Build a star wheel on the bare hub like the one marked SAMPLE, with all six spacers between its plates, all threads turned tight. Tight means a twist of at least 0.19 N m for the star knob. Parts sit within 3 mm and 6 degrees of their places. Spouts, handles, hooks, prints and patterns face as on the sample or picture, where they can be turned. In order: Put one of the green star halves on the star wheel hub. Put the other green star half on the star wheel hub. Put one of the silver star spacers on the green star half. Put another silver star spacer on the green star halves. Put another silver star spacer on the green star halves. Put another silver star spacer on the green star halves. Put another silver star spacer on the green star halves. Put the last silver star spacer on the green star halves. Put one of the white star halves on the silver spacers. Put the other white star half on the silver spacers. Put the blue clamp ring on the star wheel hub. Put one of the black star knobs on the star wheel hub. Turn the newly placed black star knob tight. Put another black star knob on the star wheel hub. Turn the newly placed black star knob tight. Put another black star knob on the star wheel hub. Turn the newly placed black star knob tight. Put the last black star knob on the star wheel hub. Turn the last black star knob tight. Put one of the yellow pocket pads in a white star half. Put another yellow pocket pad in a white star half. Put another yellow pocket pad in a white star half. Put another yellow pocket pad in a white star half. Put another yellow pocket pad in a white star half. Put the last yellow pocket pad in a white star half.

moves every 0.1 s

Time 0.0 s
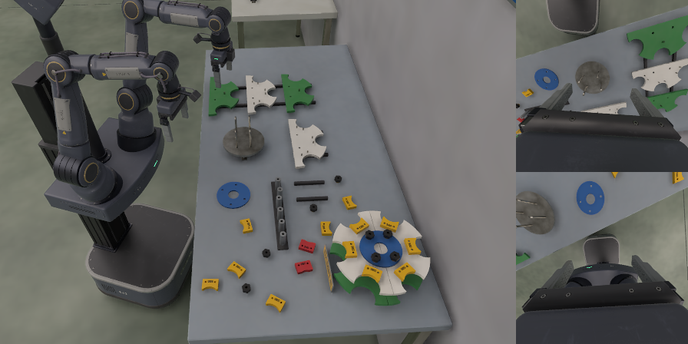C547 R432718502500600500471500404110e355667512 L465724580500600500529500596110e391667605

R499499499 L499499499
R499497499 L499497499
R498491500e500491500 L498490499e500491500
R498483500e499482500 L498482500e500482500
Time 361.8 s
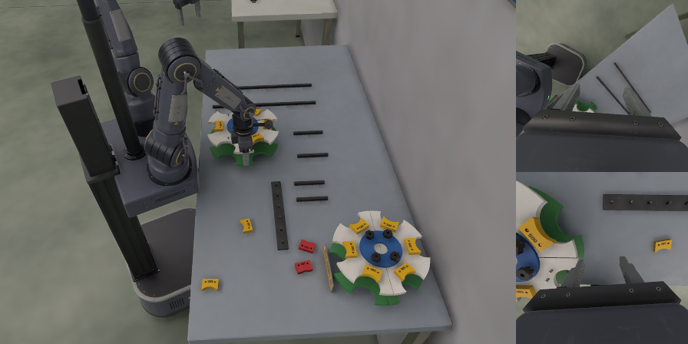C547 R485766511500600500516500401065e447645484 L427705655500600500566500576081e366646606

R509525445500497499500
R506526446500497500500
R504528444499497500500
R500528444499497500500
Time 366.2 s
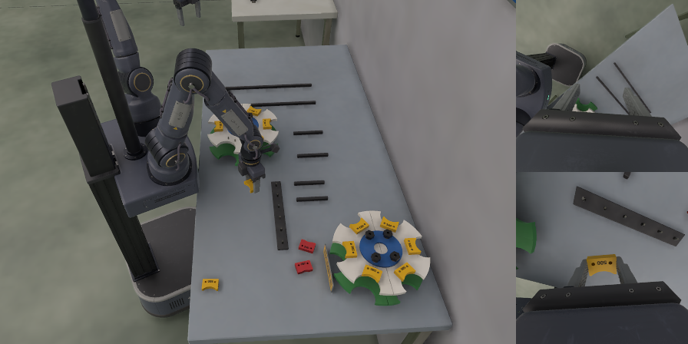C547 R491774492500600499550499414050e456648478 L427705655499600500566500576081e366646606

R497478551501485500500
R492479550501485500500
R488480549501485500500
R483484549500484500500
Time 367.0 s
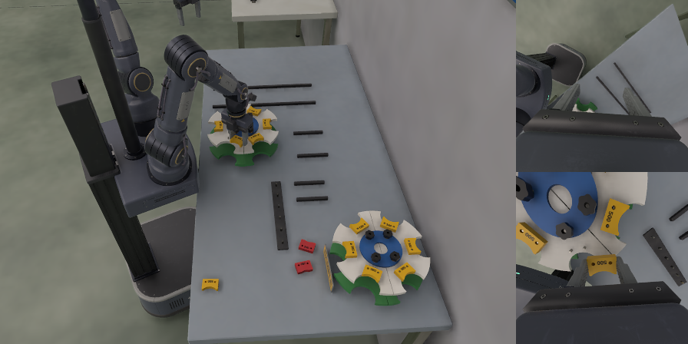C547 R477763535501600499584499446050e450645490 L427705655500600500566500576081e366646606

R472503534501488500500
R481508521500492501500
R491511509e502502518
R497507502501499500500e500501510
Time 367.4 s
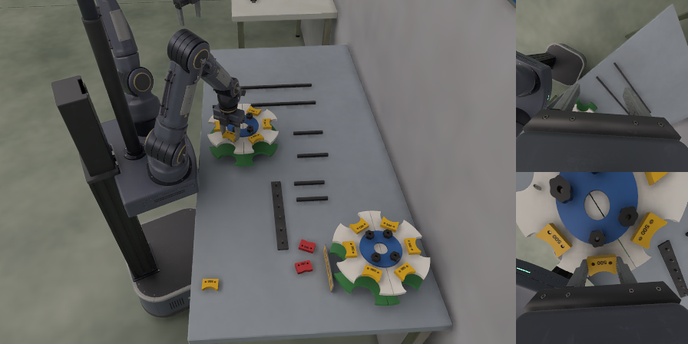C547 R470767544500600499589500454050e451646499 L427705655500600500566500576081e366646606

R499502499
hold
hold
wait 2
R500499498
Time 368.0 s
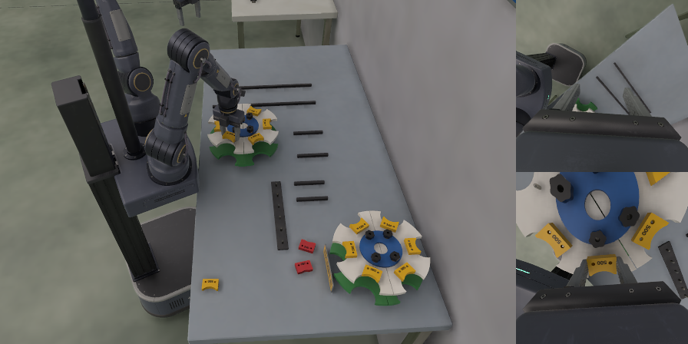C547 R470767544500600500589500454050e451646500 L427705655500600500566500576081e366646606

hold
hold
hold
R500501498
R500503498
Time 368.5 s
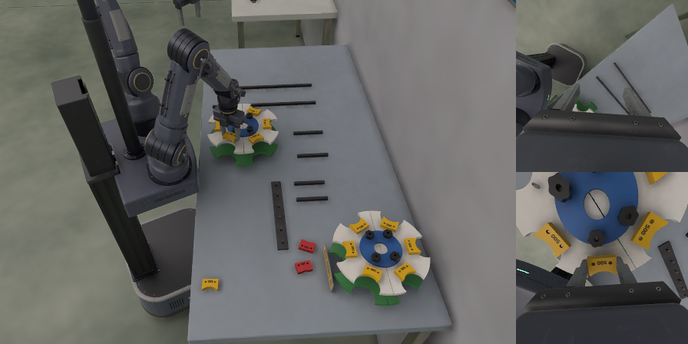C547 R470767543500600500589500454050e451646500 L427705655500600500566500576081e366646606

R499504498500501500500
R499504499
R499505499
R499506499
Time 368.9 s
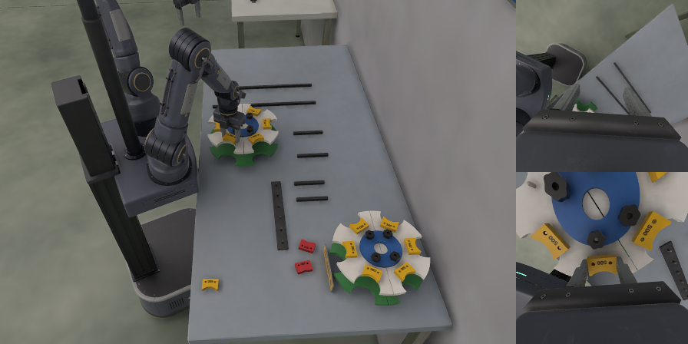C547 R470769543500600500589500454050e451647501 L427705655500600500566500576081e366646606

R499506498
R499506498
R499506498
R499507498
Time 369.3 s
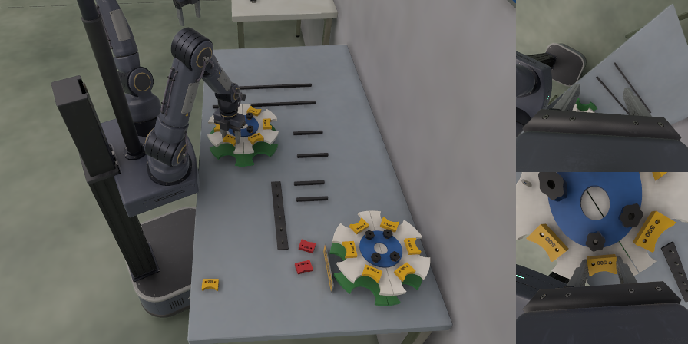C547 R470771543500600500589500453050e452647503 L427705655500600500566500576081e366646606

R499507498
R499509498
R500500499
R499500498
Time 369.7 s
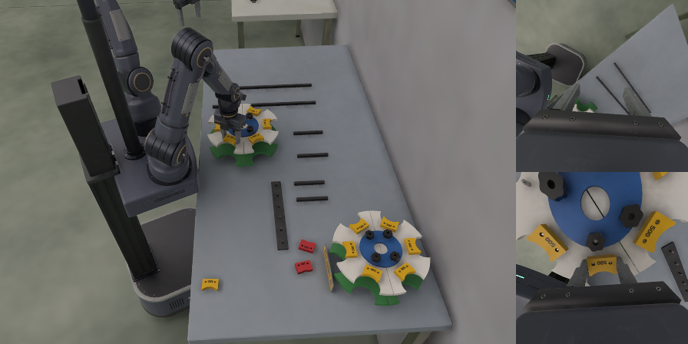C547 R470771543500600500589500454050e453647503 L427705655499600500566500576081e366646606

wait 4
R499499498
R499498498
hold
hold
R499499498
R499500498500500500511
hold
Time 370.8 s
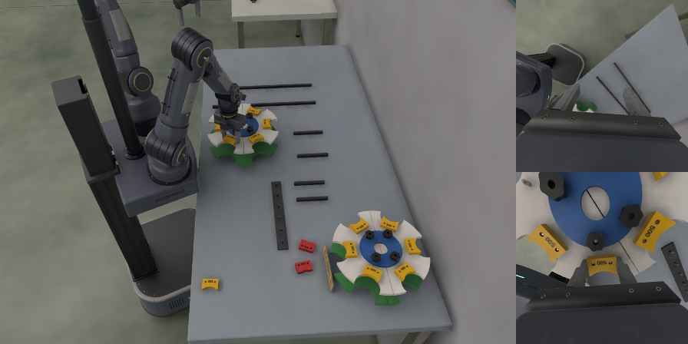C547 R470771543500600500589500454050e453647503 L427705655500600500566500576081e366646606

hold
hold
hold
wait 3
R499491499
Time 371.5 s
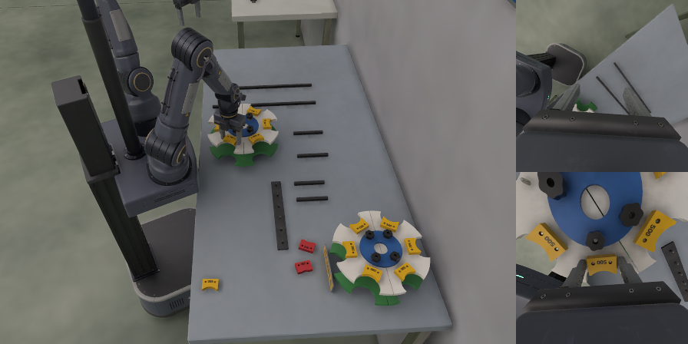C547 R470771543500600500589500454061e453647503 L427705655500600500566500576081e366646606

R501482496500501500504
R508477484500507500500
R516478470500515500500
R522486457500523500500
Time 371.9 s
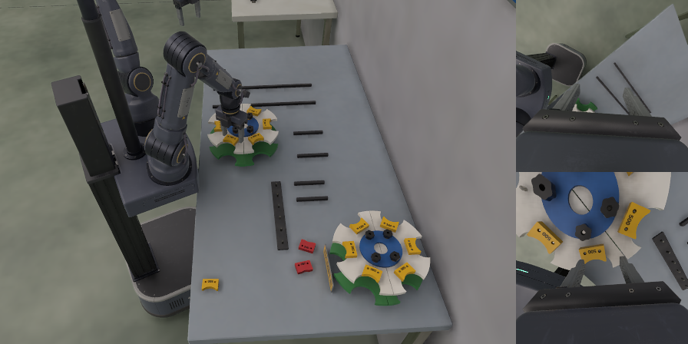C547 R474762537500600500583500444065e449645491 L427705655500600500566500576081e366646606

R524495449500527500500
R522501447500528500500
R519504446500529500500
R517505446499529500500
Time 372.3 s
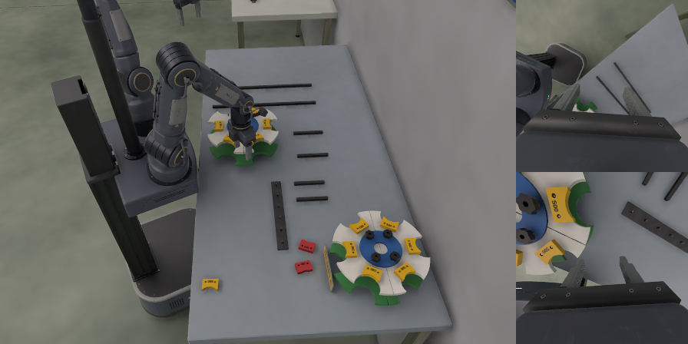C547 R484762514499600501552501415065e446645478 L427705655500600500566500576081e366646606

R514506446499529500500
R510507447499528499500
R508507447499529499500
R505508449500528500500
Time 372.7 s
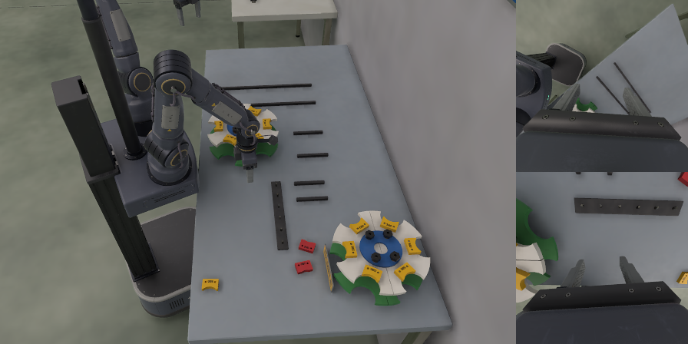C547 R488765491500600500511500401065e444645471 L427705655500600500566500576081e366646606

R502509449500528500500
R499509450499528500500
R496510449499528500500
R492511449499528500500
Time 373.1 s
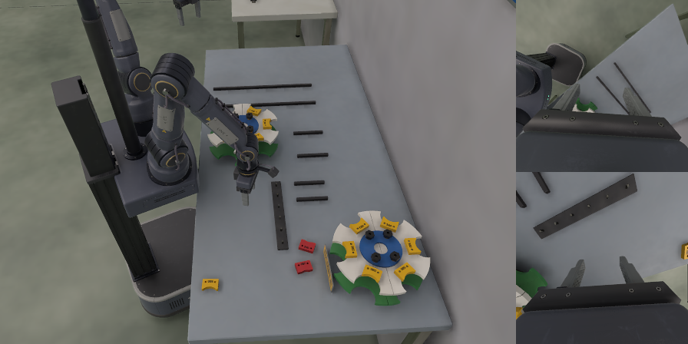C547 R488769469499600501468500405065e444646469 L427705655500600500566500576081e366646606

R490512449499528499500
R487513451499527499500
R484514451500528500500
R481514451500528500500
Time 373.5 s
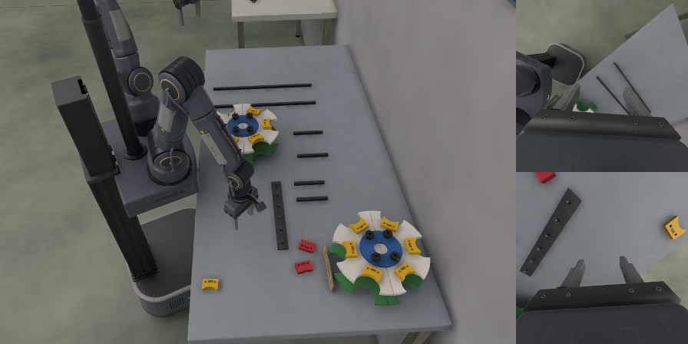C547 R483775447500600500431500427065e451648468 L427705655500600500566500576081e366646606

R478515451499528500500
R475516451499528500500
R473516453500527500500
R470517453500527500500
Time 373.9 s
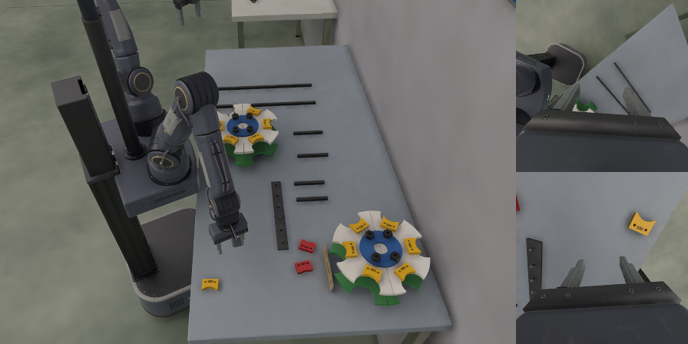C547 R473782426500600500408500462065e460655461 L427705655500600500566500576081e366646606

R467519454500527500500
R469519460499524500500
R473517467499520500500
R482515480500512500500
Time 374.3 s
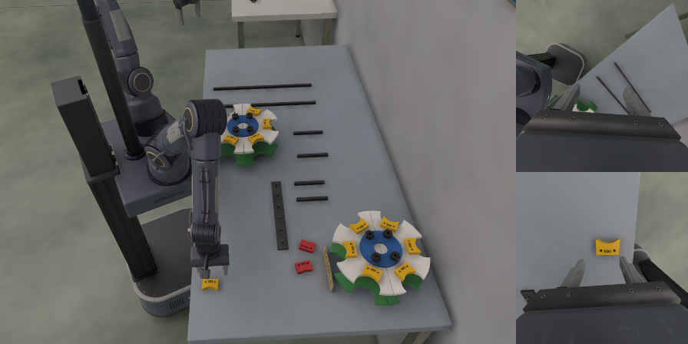C547 R460790409500600500400500497065e465664448 L427705654500600500566500576081e366646606

R491514491500506500500
R497508497
R499502500
hold
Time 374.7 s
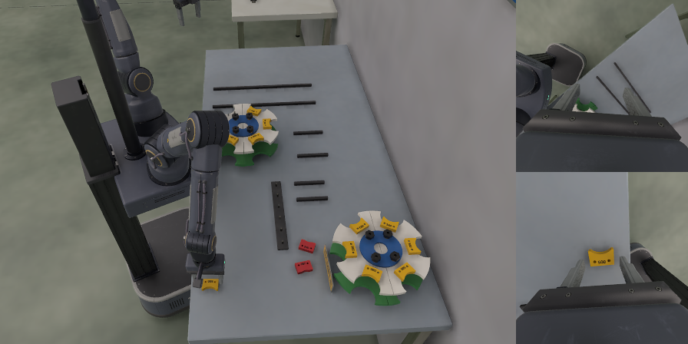C547 R457794406500600500400500502065e466668444 L427705654500600500566500576081e366646606

hold
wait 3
R499499501
hold
hold
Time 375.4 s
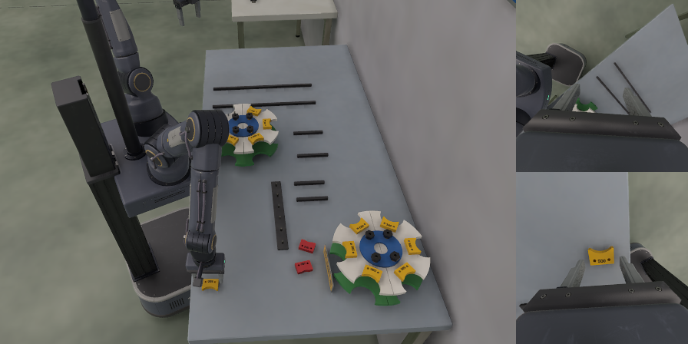C547 R458794407500600500400500502065e466668444 L427705654500600500566500576081e366646606

hold
R500504500
R500508500
R499512500
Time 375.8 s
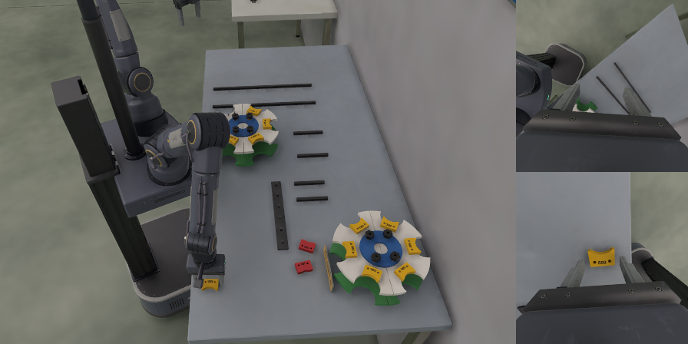C547 R458797407500600500400500502065e466669443 L427705654500600500566500576081e366646606

R499514500
R500512501
R500508500
R499504500
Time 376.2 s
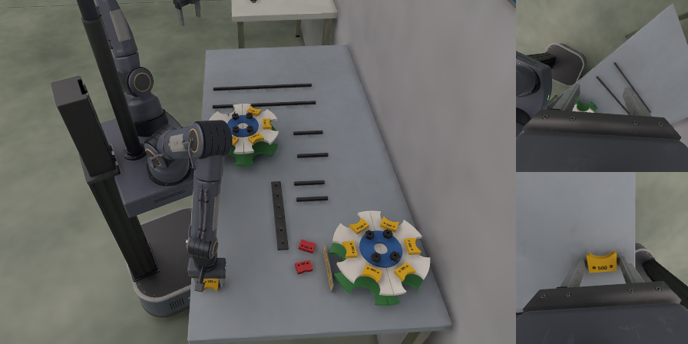C547 R458802407500600500400500502065e467673440 L427705654500600500566500576081e366646606

hold
R499499501
R499499501500500500473
hold
hold
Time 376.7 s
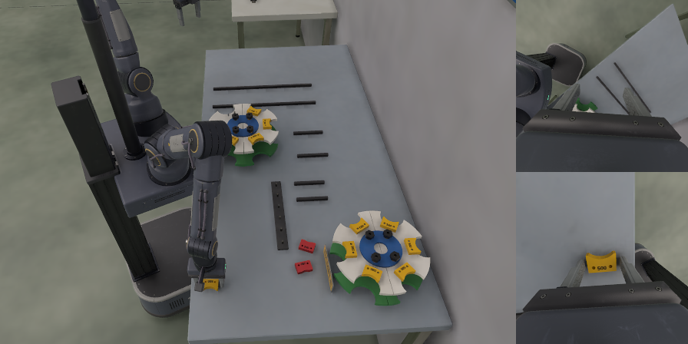C547 R458802407500600500400500502065e467673440 L427705654500600500566500576081e366646606

hold
hold
hold
hold
hold
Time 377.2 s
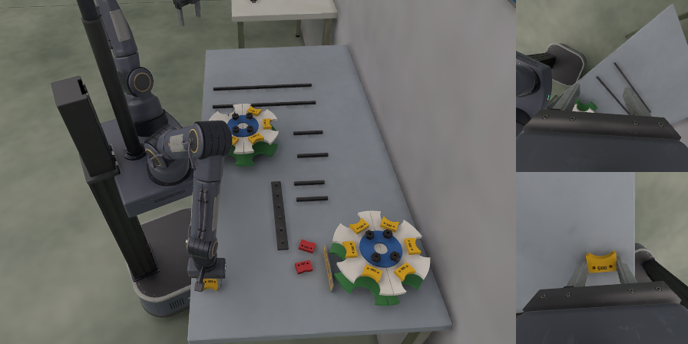C547 R458802407500600500400500502050e467673440 L427705654500600500566500576081e366646606

R500490500
R501479502500499500500
R506468512500493500500
R513463524500485500500
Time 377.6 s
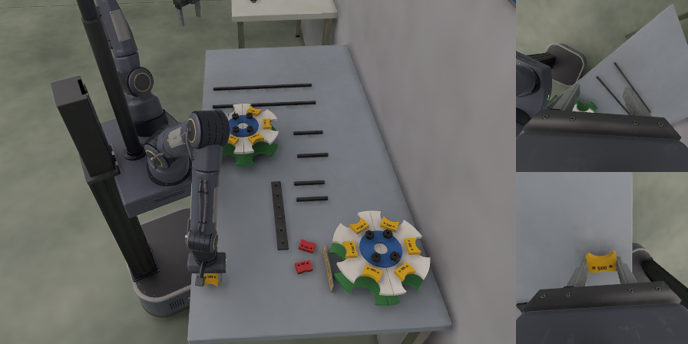C547 R459793409500600500400500497050e465666446 L427704654500600500566500576081e366646606

R521469538500477500500
R526477548500470500500
R527482553500467500500
R526485555500466500500
